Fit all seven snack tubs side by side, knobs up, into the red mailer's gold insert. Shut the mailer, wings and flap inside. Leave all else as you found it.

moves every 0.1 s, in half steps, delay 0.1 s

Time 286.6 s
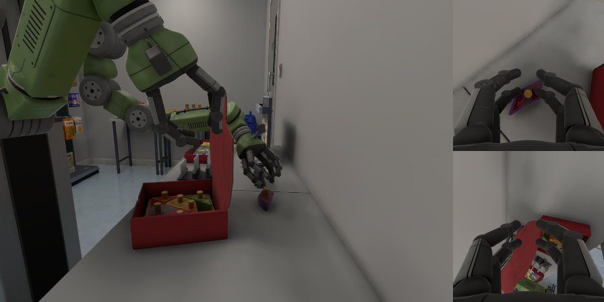C513 R489514346544585530415550483024t518480646i518520647m482520647r482480646e407507356 L530560421544566439419500441024t518520647i518480647m482480647r482520647e425521466

L500498500500516500500
L498502500500518500500
L498514500500514500500
L498526500500508500500
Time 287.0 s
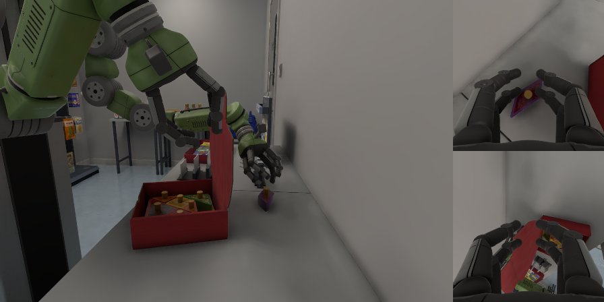C513 R489514346544585530415550483024t518480646i518520647m482520647r482480646e407507356 L530560421538566435413500450024t518520647i518480647m482480647r482520647e429520466

L498532500
L498524500
L496516501
hold
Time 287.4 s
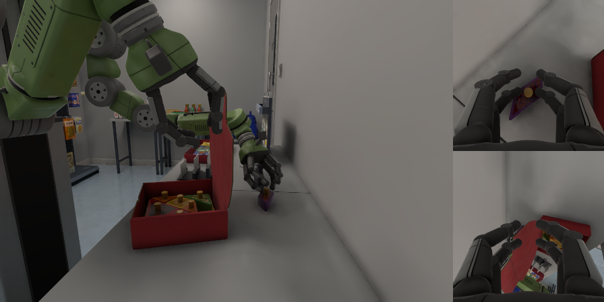C513 R489514346544585530415550483024t518480646i518520647m482520647r482480646e407507356 L530565421535566433412500453024t518520647i518480647m482480647r482520647e431520466

hold
hold
Lt500495500i500506500m500505500r500495500
hold
Lt500495500i500506500m500505500r500495500
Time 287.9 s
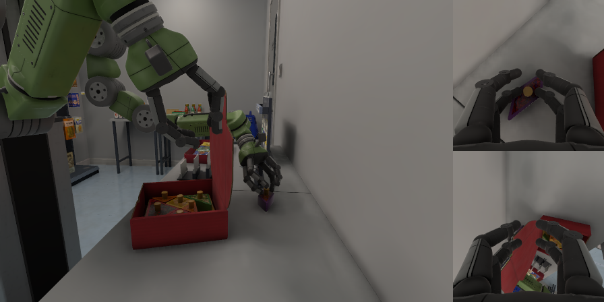C513 R489514346544585530415550483024t518480646i518520647m482520647r482480646e407507356 L530566421535566433412500453020t518518647i518482647m482482647r482518647e431521466

Lt500495500i500506499m500505500r500495500
Lt500495500i500506500m500505500r500495500
Lt500495500i500506500m500501500r500499500
Lt500495500i500505500m500500499r500500499
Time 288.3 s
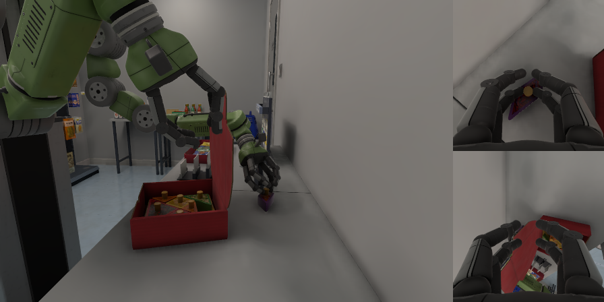C513 R489514346544585530415550483024t518480646i518520647m482520647r482480646e407507356 L530566421535566433412500453008t518512647i518488647m482485647r482515647e431521466

Lt500495500i500506500
Lt500495500
Lt500498498i500504497m500507498r500494498
L498490500500502500500t500496497i500508495m500511497r500490497
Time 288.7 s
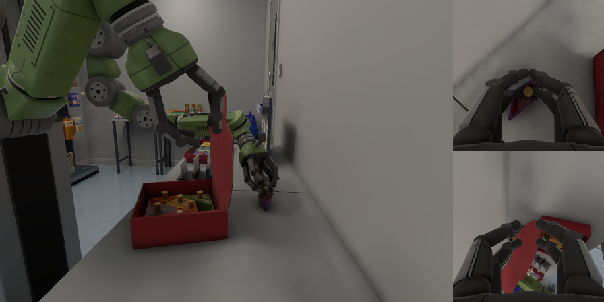C513 R489514346544585530415550483024t518480646i518520647m482520647r482480646e407507356 L530566421535566433412500453000t518507647i518493648m482484647r482516646e431521466

L496476499500506500500t500499498i500504497m500507498r500493498
L489466494500512500500
L473468485500522500500
L461478477500530500500
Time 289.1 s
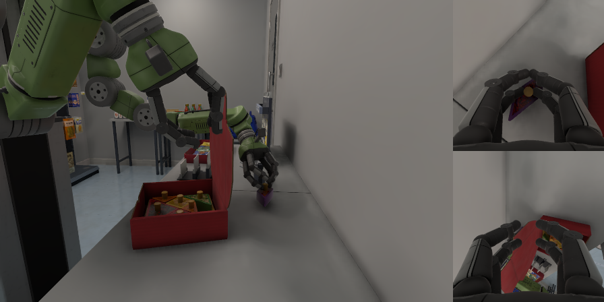C513 R489514346544585530415550483024t518480646i518520647m482520647r482480646e407507356 L528562420531566431409500459000t518507646i518494646m482486647r482515646e431519466

L454488473500532500500
L451496471500534500500
L449500469500534500500
L449506471500534500500
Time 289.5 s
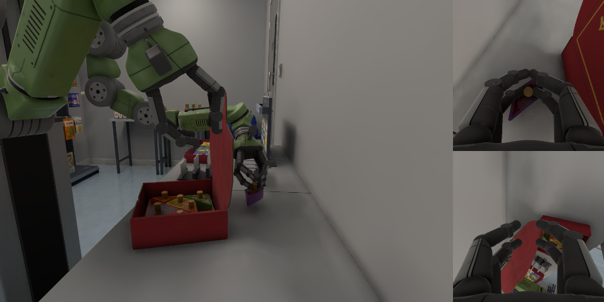C513 R489514346544585530415550483024t518480646i518520647m482520647r482480646e407507356 L518560414515566426402500481000t518507646i518494646m482486647r482515646e432518466

L452514473498532500500
L461522477498526500500
L477526486500516500500
L491524496500508502500
